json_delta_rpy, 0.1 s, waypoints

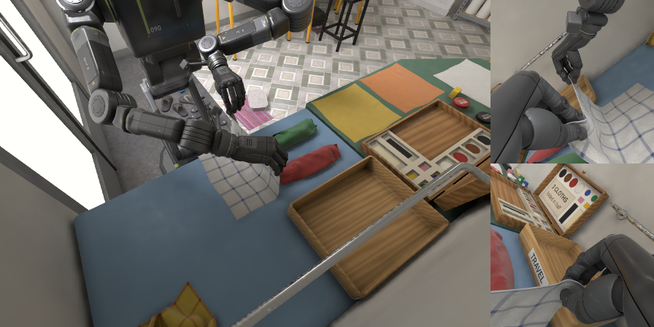R 676 44 143, 29 41 -87, 49 71 50, 0, tips 16 41 123, 21 55 125, 4 56 125, -12 52 122, -27 54 109. L 431 45 142, 59 -8 -81, -80 10 -59, 0, tips 17 -39 127, 22 -52 126, 4 -46 125, -13 -47 122, -27 -49 109. Base. Camera 950 -205 663, -50 28 -82, 52 85 -2

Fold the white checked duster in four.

{"right": {"position": {"x": 2.4, "y": -20.6, "z": -12.1}, "rotation": {"roll": 0.6, "pitch": -0.1, "yaw": -0.1}, "thumb": {"thumb_x": -0.3, "thumb_y": 5.7, "thumb_z": -2.1}, "index": {"index_x": -0.4, "index_y": -2.8, "index_z": -1.4}, "middle": {"middle_x": 0.1, "middle_y": -1.5, "middle_z": -0.6}, "ring": {"ring_x": 0.0, "ring_y": 0.8, "ring_z": 0.0}, "little": {"little_x": -0.1, "little_y": 0.8, "little_z": 0.0}}, "left": {"position": {"x": 2.3, "y": -20.6, "z": -11.3}, "rotation": {"roll": 0.0, "pitch": -0.2, "yaw": -0.8}, "grip": 0.01, "thumb": {"thumb_x": -0.9, "thumb_y": -13.9, "thumb_z": -4.0}, "index": {"index_x": -1.0, "index_y": 8.1, "index_z": -3.0}, "middle": {"middle_x": 0.2, "middle_y": 2.4, "middle_z": 0.2}, "ring": {"ring_x": 0.0, "ring_y": -0.4, "ring_z": 0.1}, "little": {"little_x": 0.1, "little_y": 0.0, "little_z": 0.0}}, "base": {"forward": -0.1, "left": 0.0, "turn_left": 0.0}}
